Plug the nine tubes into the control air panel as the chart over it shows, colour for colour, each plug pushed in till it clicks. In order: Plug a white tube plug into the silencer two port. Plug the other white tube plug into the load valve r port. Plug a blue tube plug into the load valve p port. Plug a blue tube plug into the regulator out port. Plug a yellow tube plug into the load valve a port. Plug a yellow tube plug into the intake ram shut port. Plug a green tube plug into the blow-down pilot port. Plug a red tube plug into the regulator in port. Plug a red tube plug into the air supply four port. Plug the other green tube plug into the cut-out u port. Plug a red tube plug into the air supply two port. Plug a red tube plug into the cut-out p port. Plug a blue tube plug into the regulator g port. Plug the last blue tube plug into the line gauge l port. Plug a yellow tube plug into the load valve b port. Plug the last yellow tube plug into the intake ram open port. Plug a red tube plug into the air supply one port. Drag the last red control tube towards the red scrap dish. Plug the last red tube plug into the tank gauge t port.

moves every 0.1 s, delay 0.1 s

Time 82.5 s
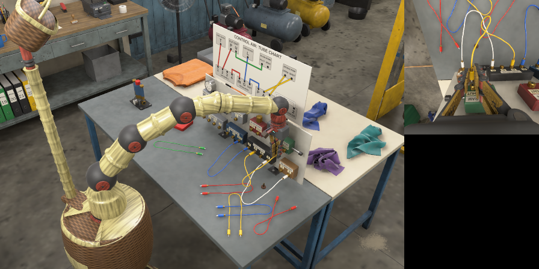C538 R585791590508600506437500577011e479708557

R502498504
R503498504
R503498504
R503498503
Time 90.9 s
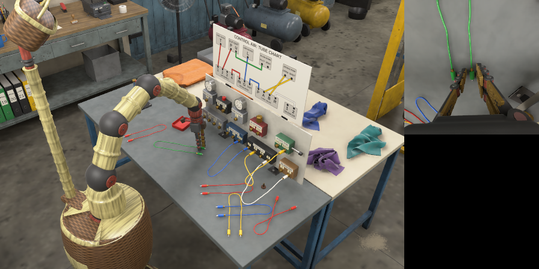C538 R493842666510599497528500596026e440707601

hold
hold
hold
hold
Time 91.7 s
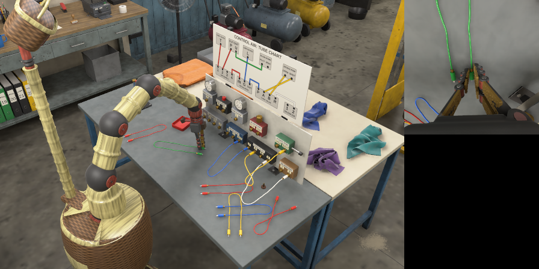C538 R493840666510599497528500596011e439707600

R488461494501498499500
R478452488500497500500
R471445485500496500500
R467444483499496501500
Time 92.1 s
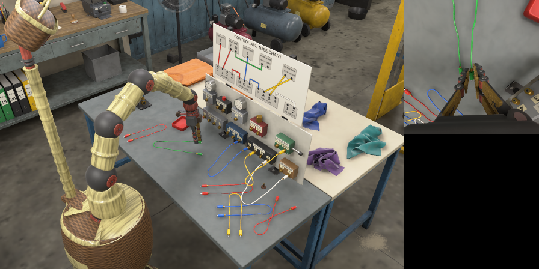C538 R485824663511599498524499597011e431694591

R465445483499495501500
R464446482499495501500
R464446482499495501500
R464445482499495501500
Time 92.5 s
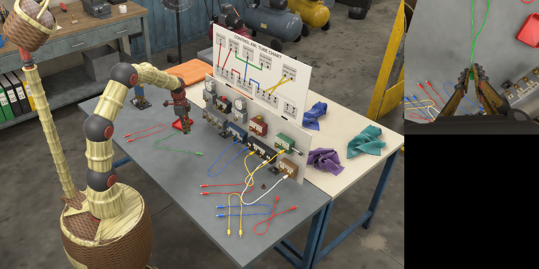C538 R470802656511599499517499598011e418680577

R465445482499495501500
R464446482499495501500
R464446482499495501500
R464445483499495501500
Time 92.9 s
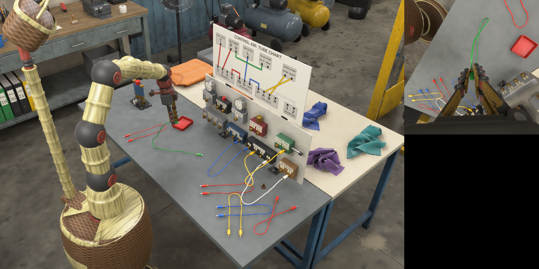C538 R456781649512599500510499599011e406671561

R464445483499496501500
R464445482499496501500
R464445482499495501500
R464445482499495501500
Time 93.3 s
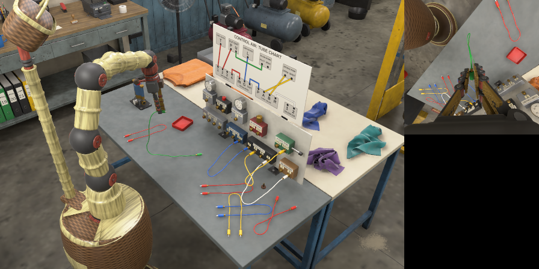C538 R441759642512599500503499600011e397666546

R464445482499495502500
R464446482499495502500
R464445482499495501500
R468446482500494501500
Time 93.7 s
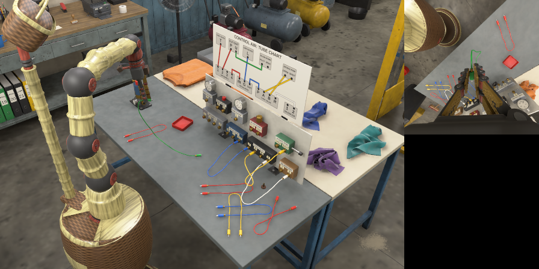C538 R426737635511599501496500600011e392664533

R484450481500492501500
R506460480499490501500
R534483485499490501500
R553506492499492500500
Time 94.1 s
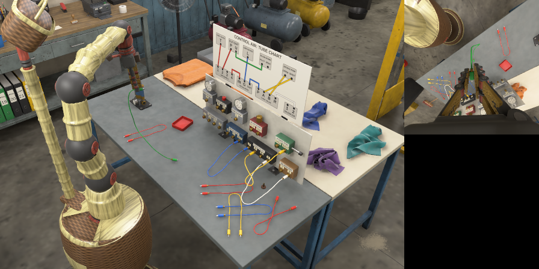C538 R426722628510599503483499599011e390663527

R563520496499493500500
R564522497499493499500
R563522496500493498500
R562522496500493498500
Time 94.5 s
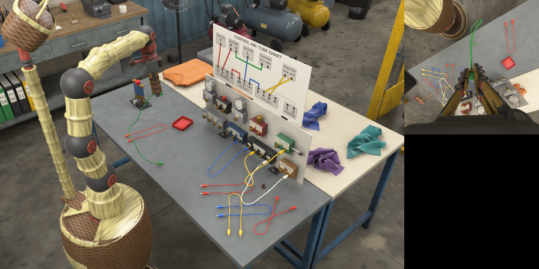C538 R452731628509600502473500596011e393663535

R562522496500493498500
R563523496500493499500
R563523496500493499500
R563523496501493498500
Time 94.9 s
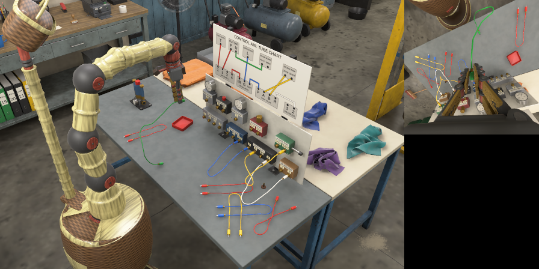C538 R477741626508600503463500593011e403665545

R562525497501493498500
R561527496500492499500
R559531496500492499500
R557535497500492498500
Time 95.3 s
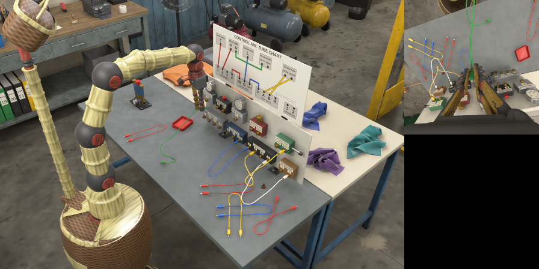C538 R502752626508600505453500589011e417669555

R554539497500492498500
R552541497500492499500
R551543497501493499500
R550543498501493499500
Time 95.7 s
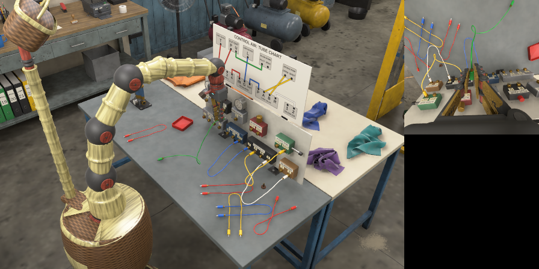C538 R523769625507600505444500583011e434677562

R548543502500493498500
R545541506500494498500
R538535511500496499500
R530527513501498499500
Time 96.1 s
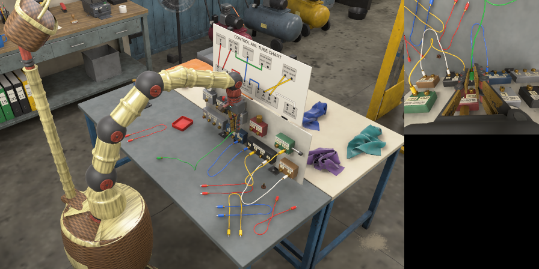C538 R542786627507600506437500578011e451688569

R520517512
R512510509
R505503505
hold
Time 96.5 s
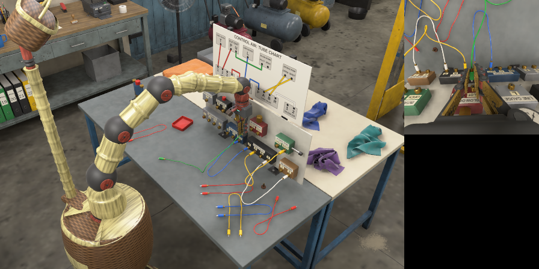C538 R548791631508599507437500578011e456694572

hold
hold
hold
hold
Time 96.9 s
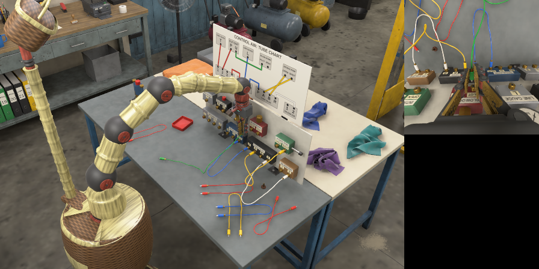C538 R549791631508599507437500578011e457694572

R497498501
hold
hold
hold
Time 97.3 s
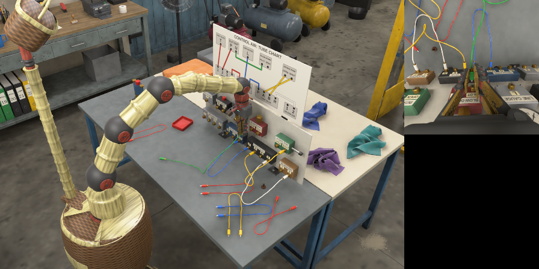C538 R548791631508599507437500578011e456694573

hold
R500498501
R502498503
R503498504
R503498504
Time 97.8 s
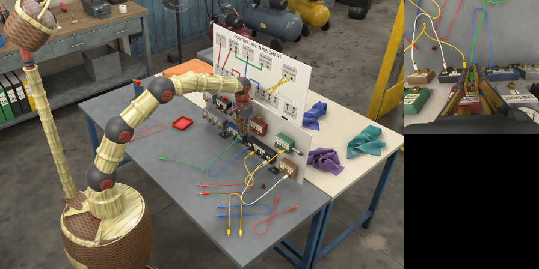C538 R549791632508599507437500578011e457695573

R503498504
R503498504
R503498504
R503497503
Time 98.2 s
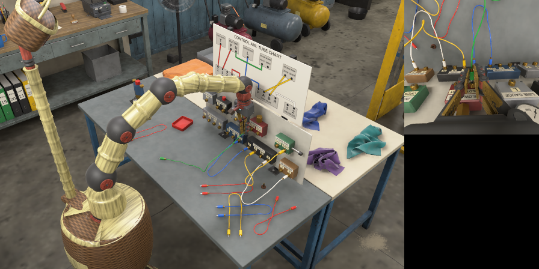C538 R551791634508599507437500578011e459697575

R503498503
R504497503
R505497504
R506497505
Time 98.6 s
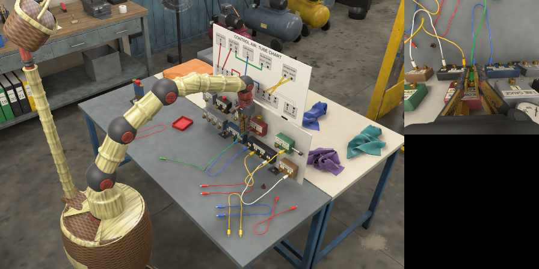C538 R552791635507600506437500578011e461699576

R506497506
R506497505
hold
hold
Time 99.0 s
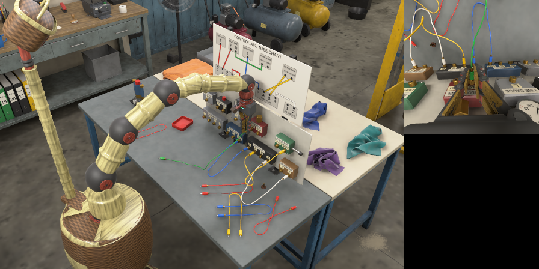C538 R553791636506600506437500578011e462700577

R501497501
R498497499501500498500
hold
R498497499
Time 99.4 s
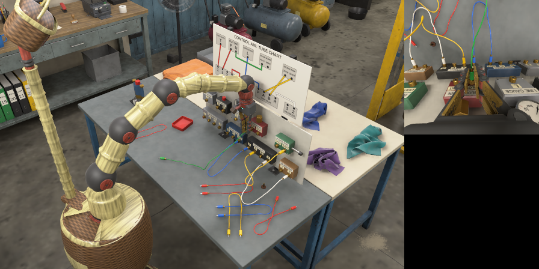C538 R553791636508599506437500578011e461699576

hold
R498497499
R498497499500500500515
hold
hold
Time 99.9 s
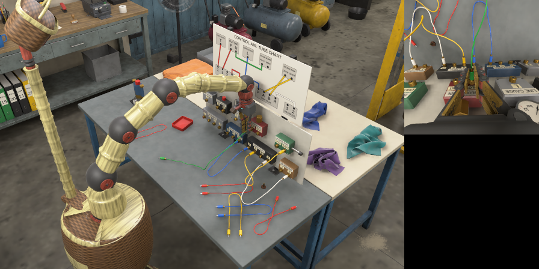C538 R553791636508600506437500577011e461699576

hold
hold
hold
hold
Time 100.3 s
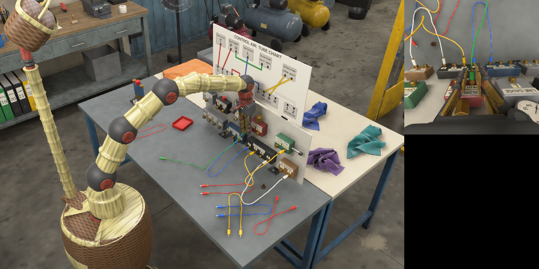C538 R553791636508599506437500578026e461698576

hold
R497497499
R491492494
R483485487
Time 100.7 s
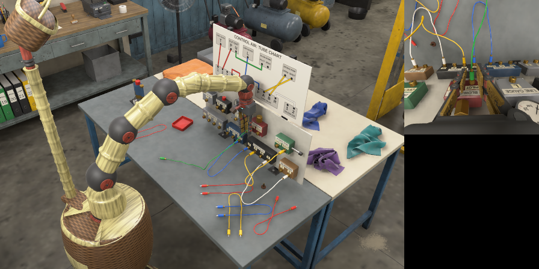C538 R553791635508600506437500578026e460697575

R470480476
R458479468500499499500
R447486466500496500500
R440493472500491500500
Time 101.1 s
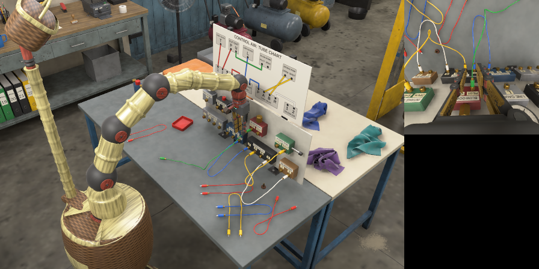C538 R540784625509599507436501577026e445684565

R437504490499481501500
R435509508499472501500
R436515522499467502500
R438515529499464501500
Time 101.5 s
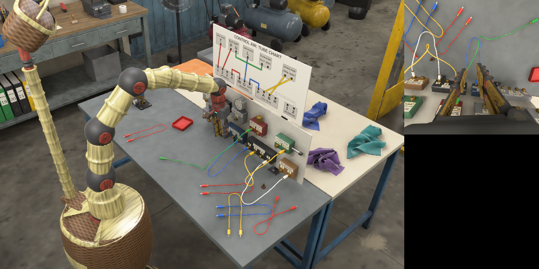C538 R514786623507599509416501555026e429676560

R440516531499463501500
R440516531500462501500
R440517531500462501500
R440516531500463501500
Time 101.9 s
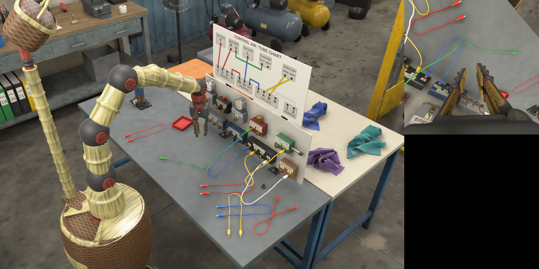C538 R490794635502599510400501506026e422676563

R440516531500463501500
R440516531500463502500
R441516531501462502500
R441516531501462502500
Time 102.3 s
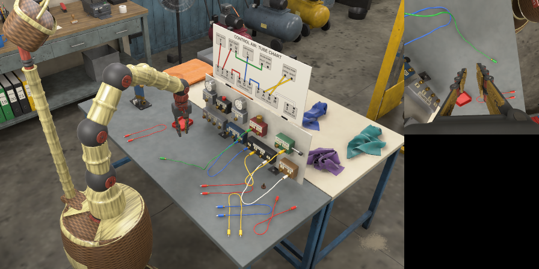C538 R465801648496600508411501455026e416677569

R440517531501463501500
R441516531501463501500
R441516531500462501500
R441516531500462501500
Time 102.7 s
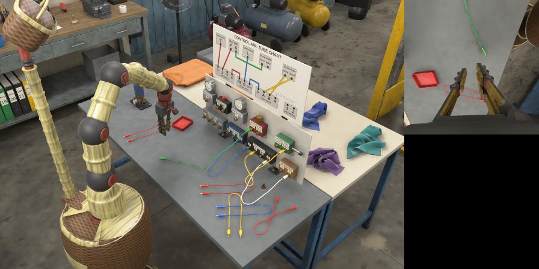C538 R438809663492600504452500412026e411680579

R441516531501463501500
R441516531501463501500
R441516530501463501500
R441518530500463502500
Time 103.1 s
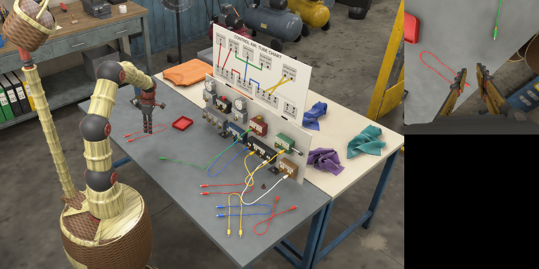C538 R417815674491600500496499400026e404686591

R445524529500465502500
R451530526501469501500
R465536518501478501500
R479536510501487501500
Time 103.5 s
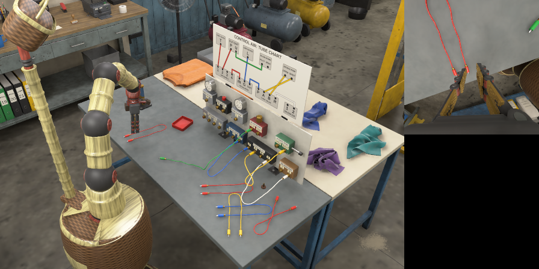C538 R395826685492600494541498409026e396696605

R492529504501494501500
R498518501
R500508499
hold
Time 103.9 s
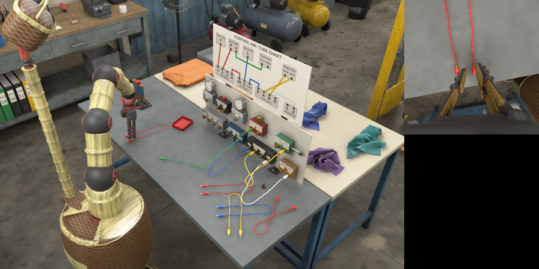C538 R392837687491599494549499413026e395701610

hold
hold
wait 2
R502498498
hold
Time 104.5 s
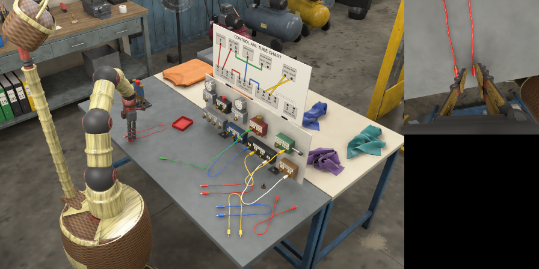C538 R392838687491599494548499412026e396701610

hold
hold
R500499499
R501501498500499500500
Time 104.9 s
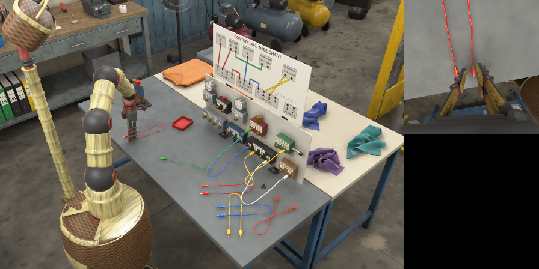C538 R392838687491599494548499412026e396701610

R502502496500497500500
R503503496501497500500
R502503497501498500500
R500504498
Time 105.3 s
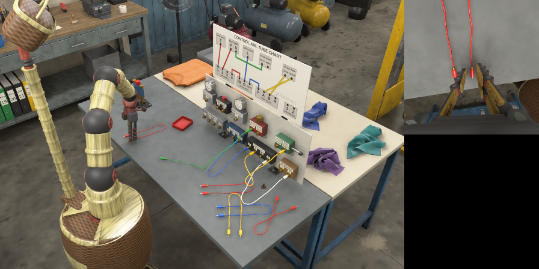C538 R393840686491599495551500414026e396702610

R500504499
R500504499
R500504499
R500504498
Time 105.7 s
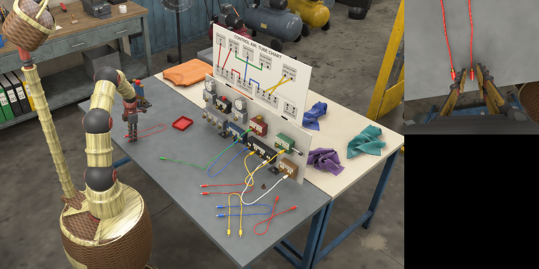C538 R393842686491599495551500414026e396703611

R500503498
R500498499
R500498499
hold
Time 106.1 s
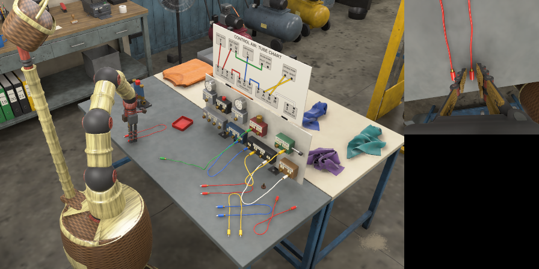C538 R393842686492600495551500414026e396703611

hold
hold
hold
R500499498500500500474
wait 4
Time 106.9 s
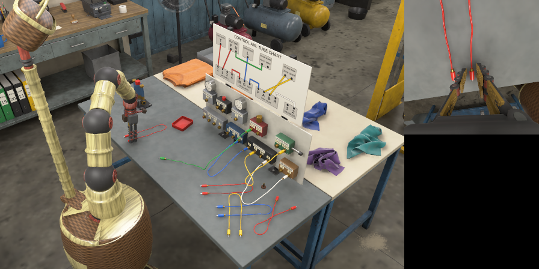C538 R393842686492600495551500414026e396703611

hold
hold
hold
R501488499
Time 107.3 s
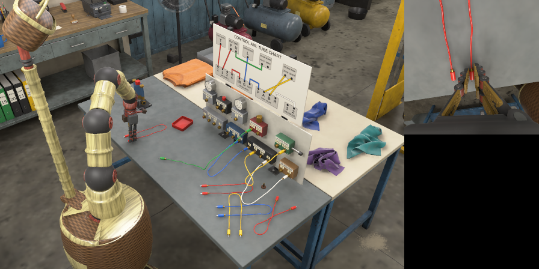C538 R393842686492599494551500414012e396703611

R503476497500502500500
R513461492500510500500
R526454485500519500500
R540454480500528501500
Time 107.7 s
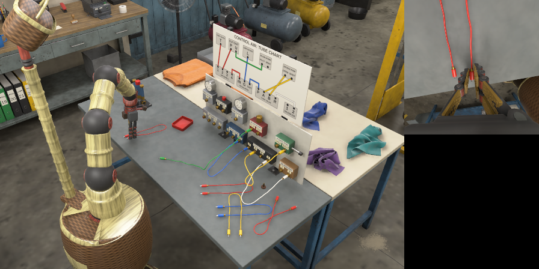C538 R396832684491600496543500410011e398695603

R549460475500534501500
R554466475499537500500
R556468478499538499500
R557469481499539499500
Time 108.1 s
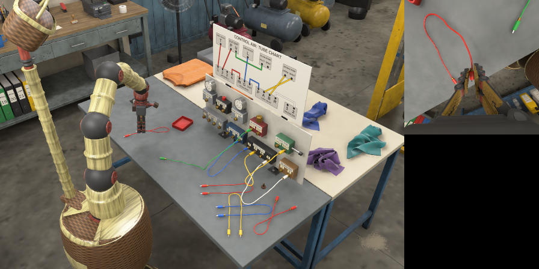C538 R416817675489599501497501400011e406685589

R559469482499539499500
R561469484499538499500
R561471486499538499500
R561474488500539499500
